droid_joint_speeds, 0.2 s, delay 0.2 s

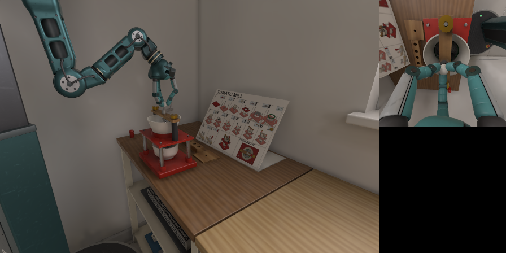R joints 38 -1 129 -12 -87 -161, 335 -222 264, 7 -1 -100, -50 86 -5, 14, tips 0 -13 152, 14 8 151, -14 8 152. Torso joints 843. Base. Camera -294 -672 420, 83 45 -32, 47 -88 -1

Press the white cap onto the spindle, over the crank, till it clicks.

[0.00, -0.01, -0.03, 0.00, 0.04, 0.01, 1.00, 0.000, 0.000, 0.000, 0.000, 0.000, 0.000, 0.000, 0.000, 0.000, 0.000, 0.000, 0.000, 0.00]
